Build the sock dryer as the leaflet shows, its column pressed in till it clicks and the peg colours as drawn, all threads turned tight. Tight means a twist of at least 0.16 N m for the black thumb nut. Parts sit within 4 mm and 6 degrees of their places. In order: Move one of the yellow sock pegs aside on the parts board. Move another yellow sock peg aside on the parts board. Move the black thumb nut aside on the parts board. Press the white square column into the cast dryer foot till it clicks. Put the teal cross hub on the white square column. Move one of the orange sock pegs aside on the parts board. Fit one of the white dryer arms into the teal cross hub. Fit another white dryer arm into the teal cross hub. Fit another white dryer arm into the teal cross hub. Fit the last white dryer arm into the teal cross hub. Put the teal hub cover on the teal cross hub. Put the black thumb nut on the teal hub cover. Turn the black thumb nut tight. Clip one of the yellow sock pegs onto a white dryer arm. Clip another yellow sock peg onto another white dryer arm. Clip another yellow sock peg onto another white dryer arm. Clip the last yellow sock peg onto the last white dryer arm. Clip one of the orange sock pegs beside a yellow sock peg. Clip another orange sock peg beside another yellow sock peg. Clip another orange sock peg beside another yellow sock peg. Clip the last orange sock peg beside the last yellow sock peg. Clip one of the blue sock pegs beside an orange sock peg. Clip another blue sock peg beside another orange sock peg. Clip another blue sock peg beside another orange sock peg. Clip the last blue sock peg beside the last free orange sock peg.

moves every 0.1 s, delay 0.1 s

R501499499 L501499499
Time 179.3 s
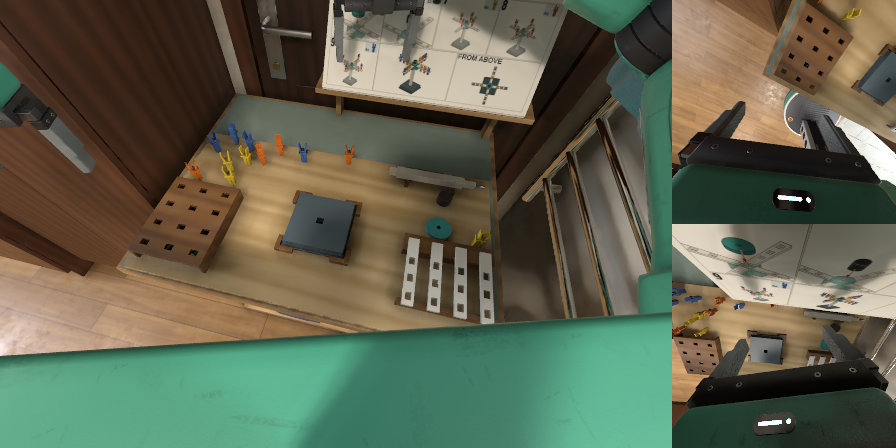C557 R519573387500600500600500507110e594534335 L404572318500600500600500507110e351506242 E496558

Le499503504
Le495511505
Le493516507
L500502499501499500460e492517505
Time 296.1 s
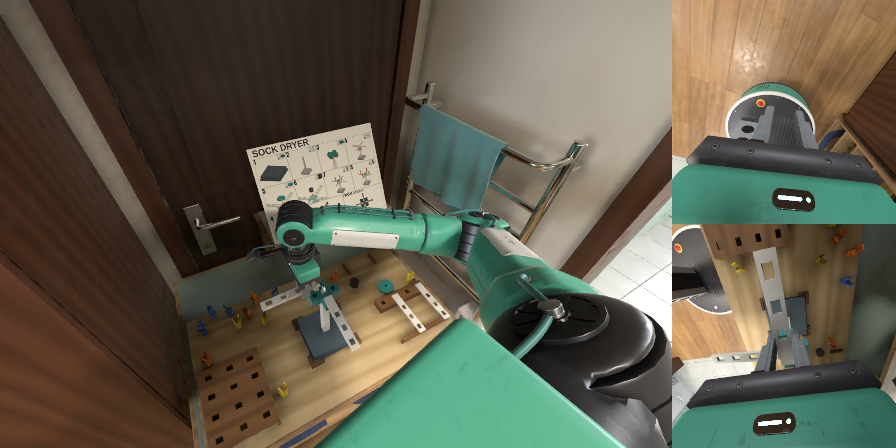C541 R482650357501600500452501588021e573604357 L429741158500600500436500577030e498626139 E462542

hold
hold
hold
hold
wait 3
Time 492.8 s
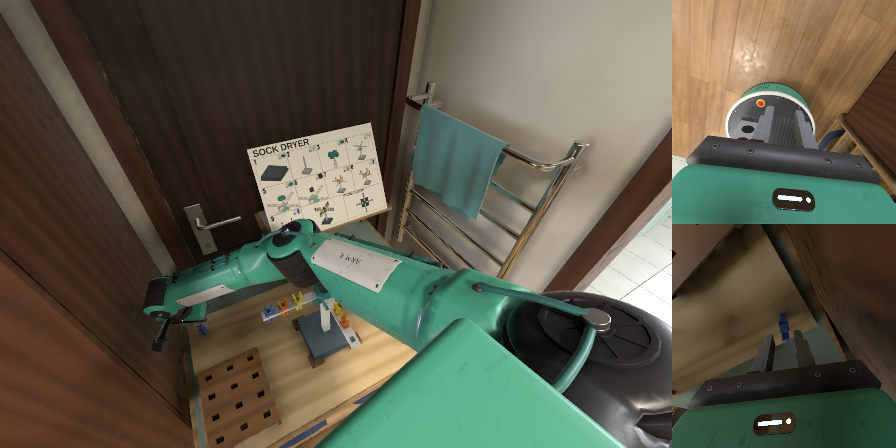C541 R404694362498597525400500492028e486596340 L430741158500600500436500577030e498626139 E462542

R500516505
R501511503
hold
hold
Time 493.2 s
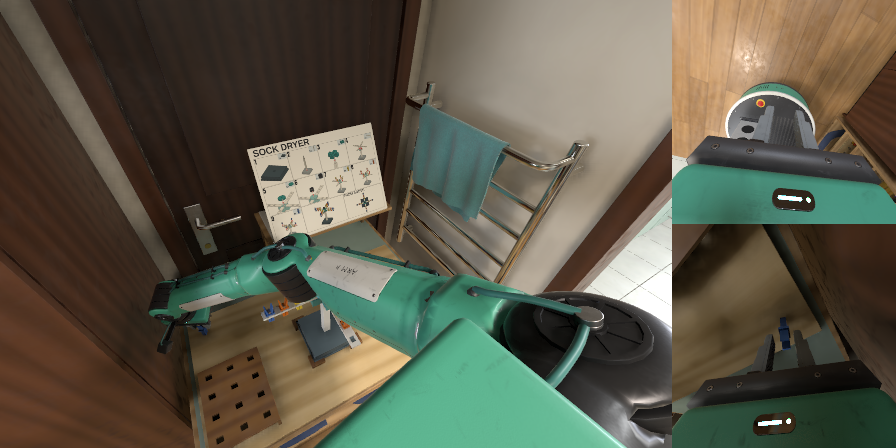C541 R404700364498597525400500492028e485601336 L430741158500600500436500577030e499626139 E462542

R501498500501500500479
R501499500
hold
hold
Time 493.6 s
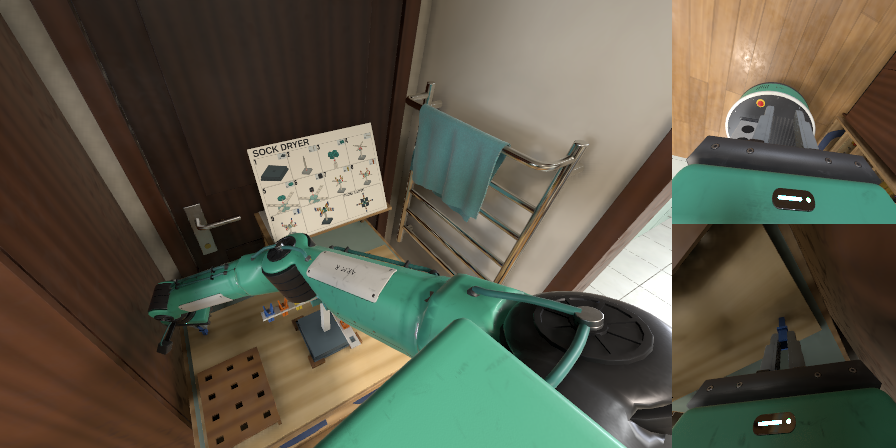C541 R404700364498596526400500492012e484601336 L430741158500600500436500577030e499626139 E462542

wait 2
R501493500
R501486499499501501500
R504476498499503501500
R511471495499506501500
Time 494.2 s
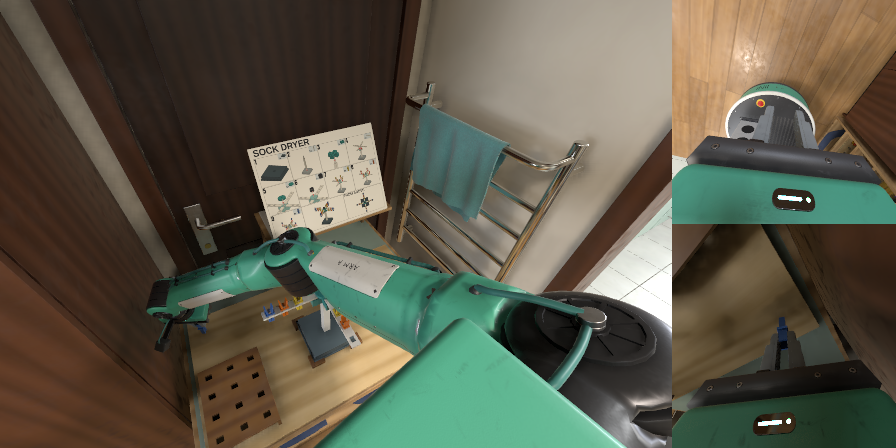C541 R404696363498597526400499493011e485599338 L430741158500600500436500577030e499626139 E462542

R522471488497514503500
R534475481494524504500e531484531
R545477475493532505500e539484532
R551476470492537505500
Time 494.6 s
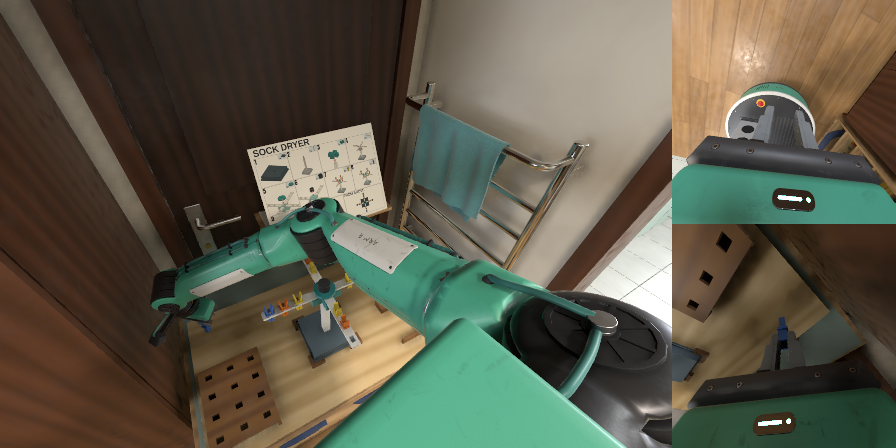C541 R414685357499598522402494520011e496592350 L430741158500600500436500577030e498626139 E462542

R554476467492540504500
R555475467492541502500
R555476467492541501500
R555476468493541501500e546498514
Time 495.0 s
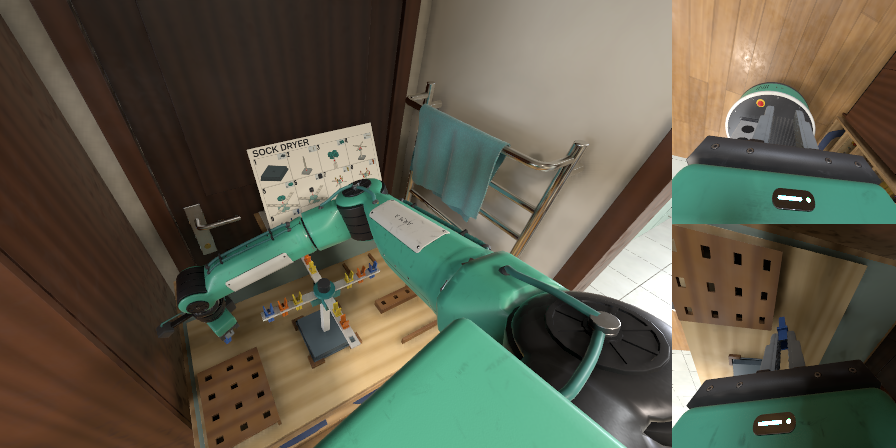C541 R433675346501599513425493565011e516588361 L430741158500600500436500577030e498626139 E462542

R557476472493541499500e548496512
R557476479493541498500
R559476486494541497500
R561476493495541496500
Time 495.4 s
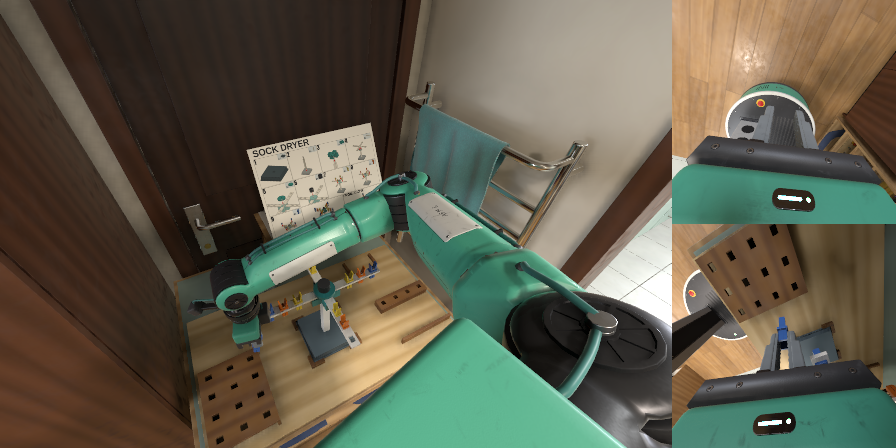C541 R460664334505600500483501598011e537587367 L430741158500600500436500577030e498626139 E462542

R563475496495542495500
R562475497495542494500e563487497
R562475498495542492500e565482494
R561475498495542491500e564480489
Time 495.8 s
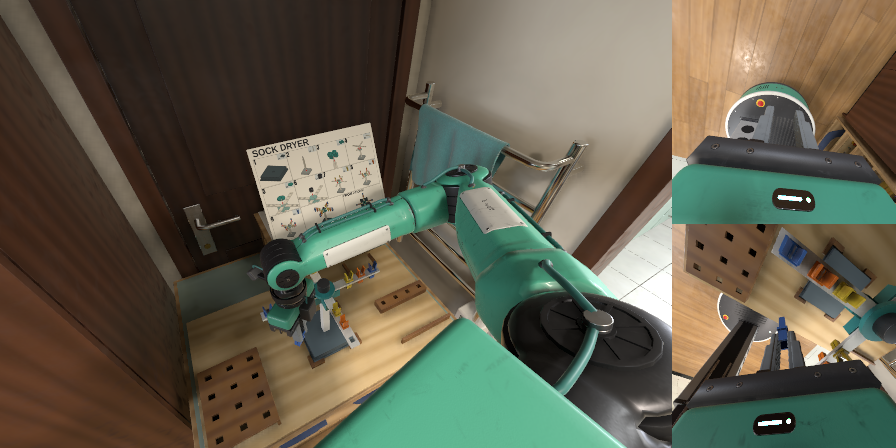C541 R485653332509599490543506590011e563583367 L429741158500600500436500577030e498626139 E462542

R558476498496539491500
R552478498497534491500
R537485498498525493500
R522491499499516495500
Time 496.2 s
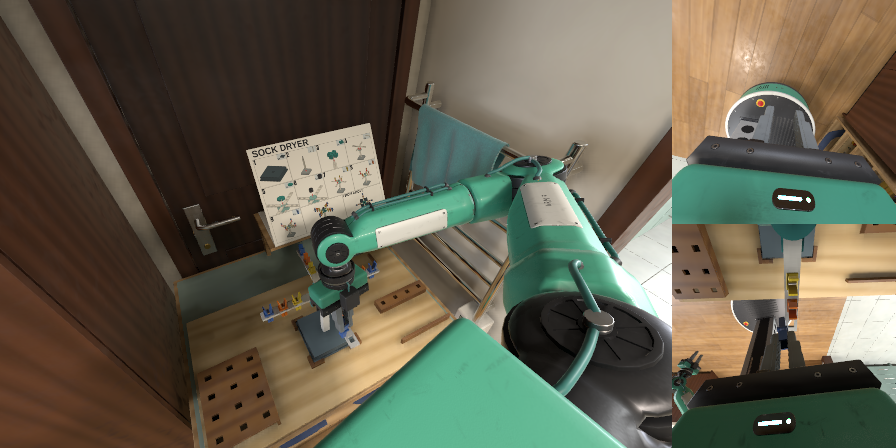C541 R508644332512597480583502556011e588575361 L429741158500600500436500577030e497626139 E462542

R511495499
R503498499499502499500
hold
hold
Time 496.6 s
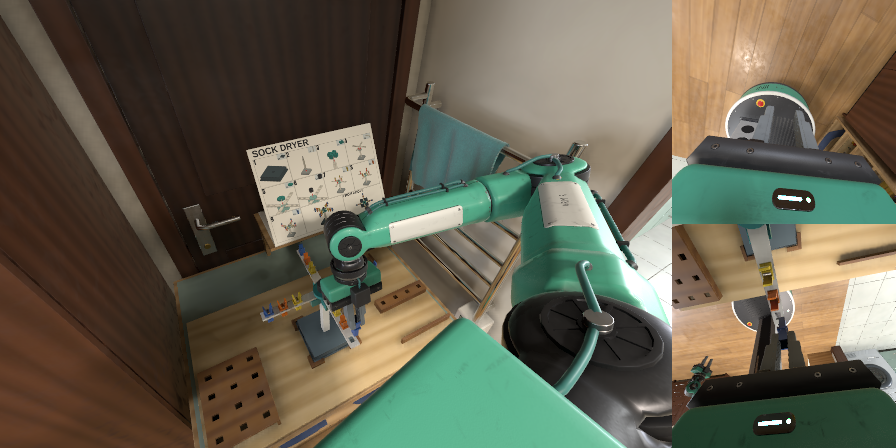C541 R513642332513597477588500547011e595573359 L429741158500600500436500577030e498626139 E462542

hold
hold
R499499498
R498499498
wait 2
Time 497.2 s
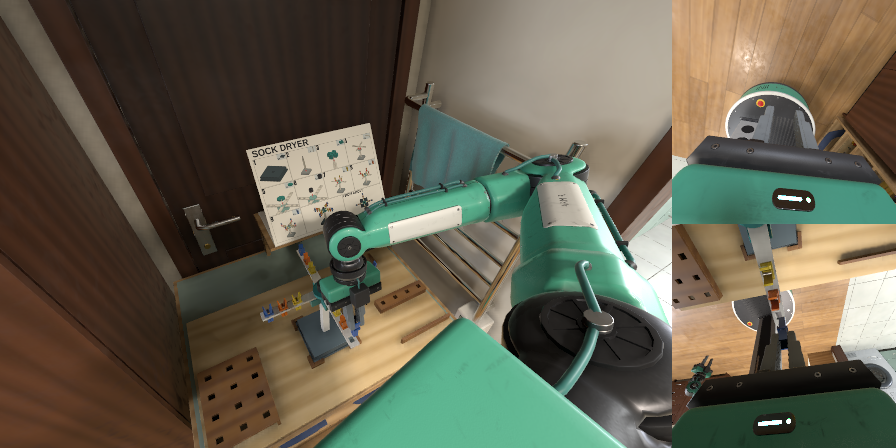C541 R512642332513596477588500547011e595573359 L429741158500600500436500577030e498626139 E462542

hold
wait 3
R498504497501500499500
R496509496
R496511497
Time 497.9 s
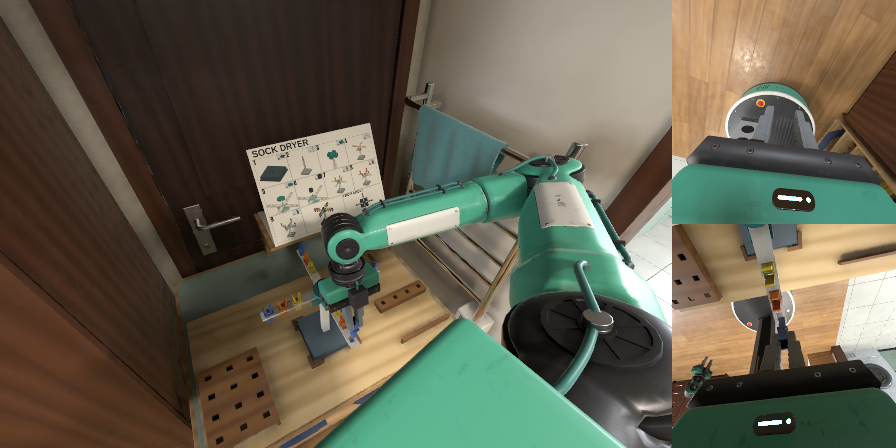C541 R512643331513597477588499547011e594574359 L429741158500600500436500577030e497626139 E462542

R498511498
R500514498500501500500
R500517498
R500516499
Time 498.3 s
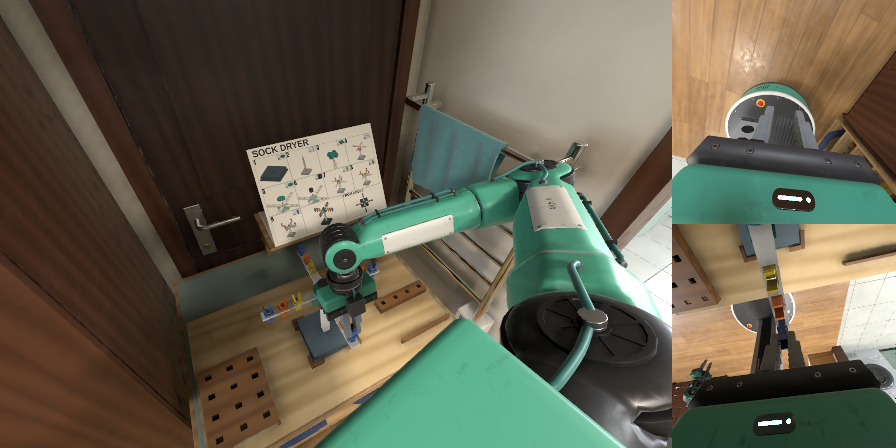C541 R511650331514596477589498546011e592576360 L429741158500600500436500577030e498626139 E462542

R500513499
R500507499
hold
hold
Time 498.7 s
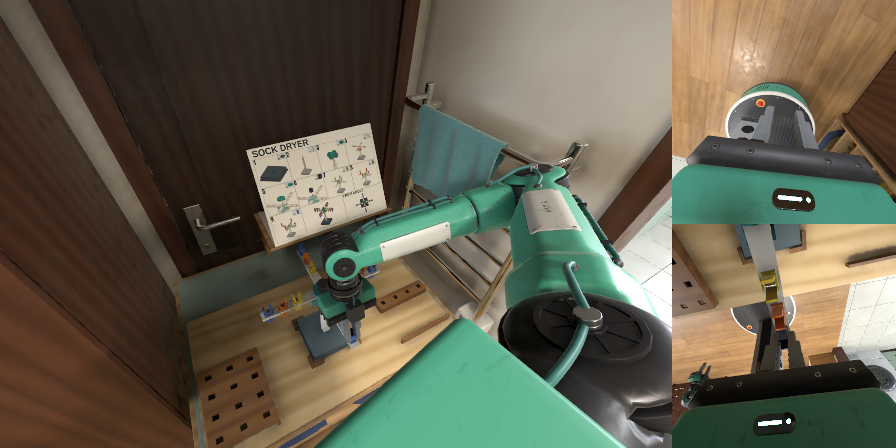C541 R511654331513597478589498546011e591579360 L429741158500600500436500577030e498626139 E462542

hold
R500501499500500499512
hold
hold
hold
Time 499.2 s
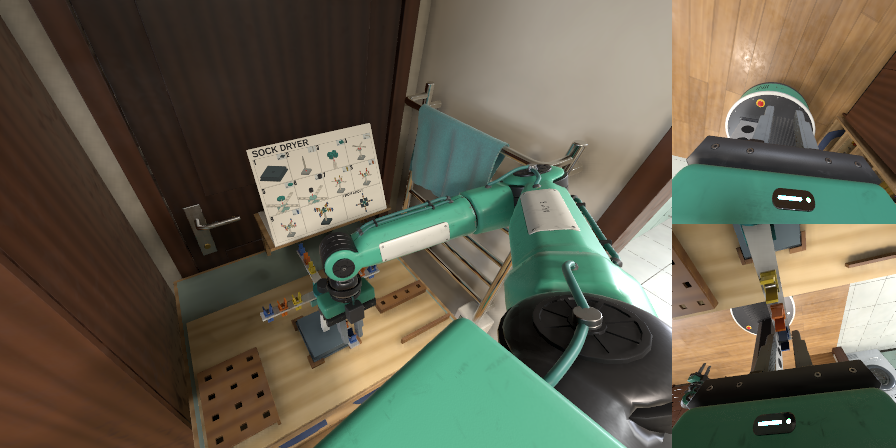C541 R511654331514596478589498546023e591579360 L429741158500600500436500577030e498626139 E462542

R500499498
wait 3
R499495500
R499489501
R500481504
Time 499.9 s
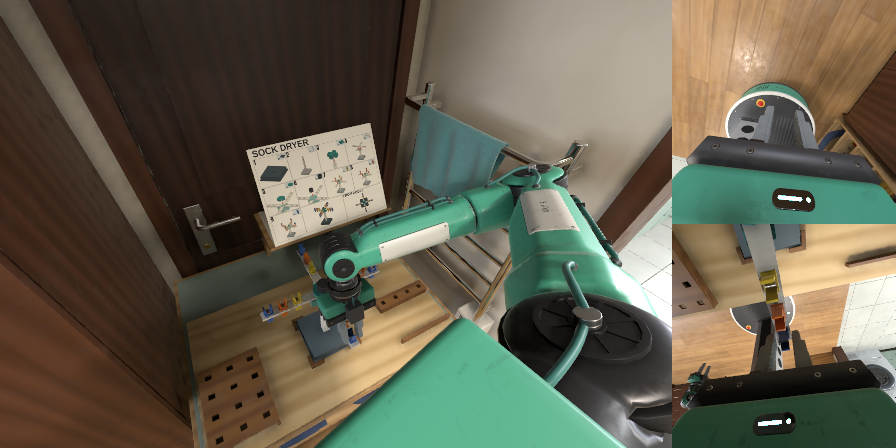C541 R511654331514596478589498546023e591579360 L429741158500600500436500577030e498626139 E462542

R502476507500499501540
R510476510500499500540
R521479513500500500540
R533479518500501500529
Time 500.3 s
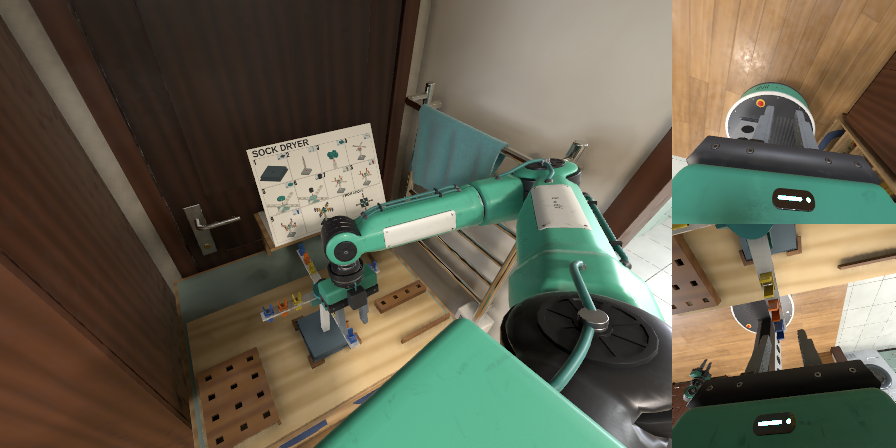C541 R513645334514596478588498547051e595575359 L429741158500600500436500577030e498626139 E462542

R542479521
R541480521
R536482518
R526487512
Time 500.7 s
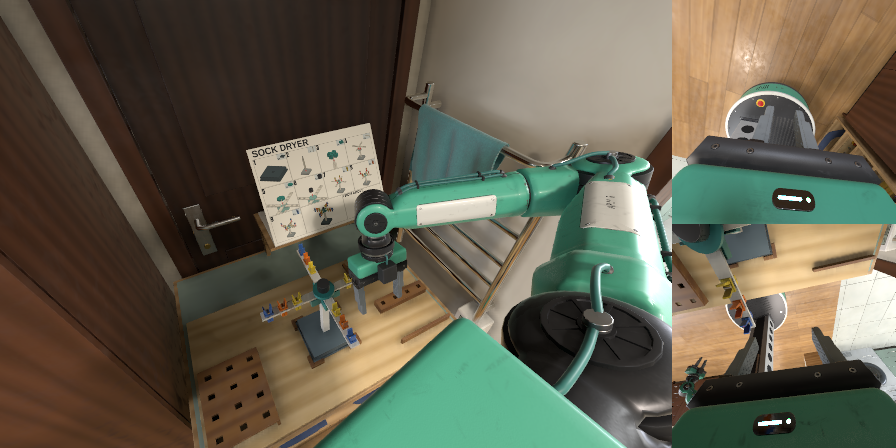C541 R528637343513597477589499546080e611566349 L429741158500600500436500577030e497626139 E462542

R515492508
R506496503
R501498500
hold
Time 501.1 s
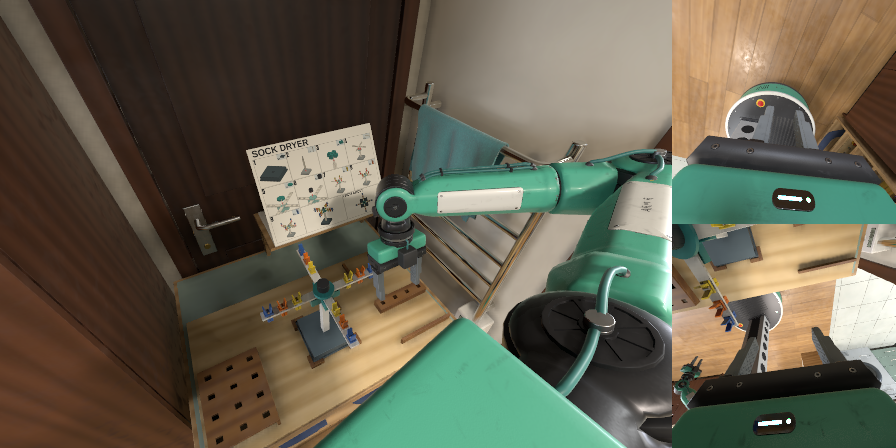C541 R536633347513596477589499546080e617563343 L429741158500600500436500577030e497626139 E462542

hold
hold
hold
hold
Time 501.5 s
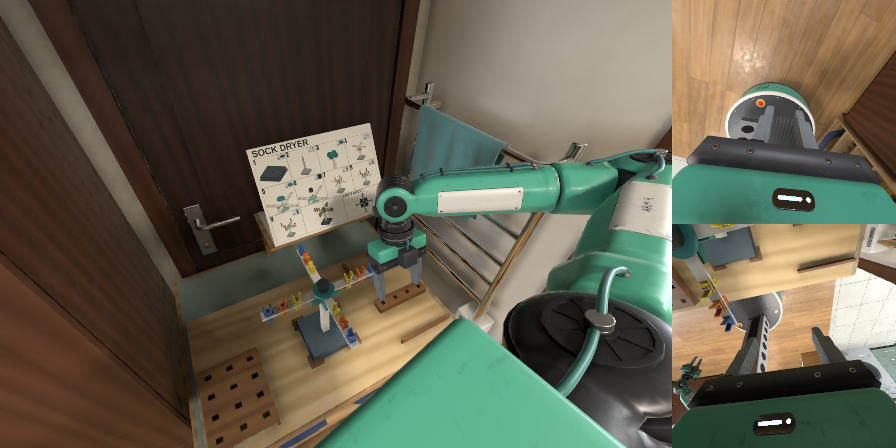C541 R536633347514596477589498546080e617563343 L429741158500600500436500577030e497626139 E462542

hold
hold
hold
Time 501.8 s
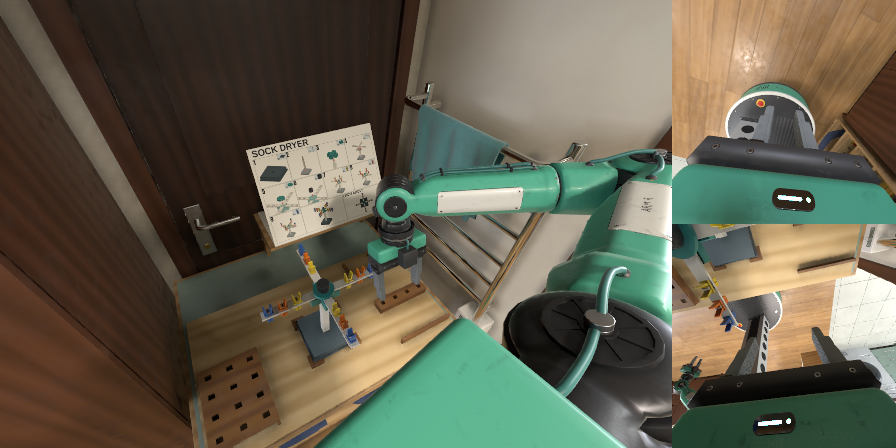C541 R536633347514596477589498546080e617563343 L429741158500600500436500577030e497626139 E462542

R499499499
done
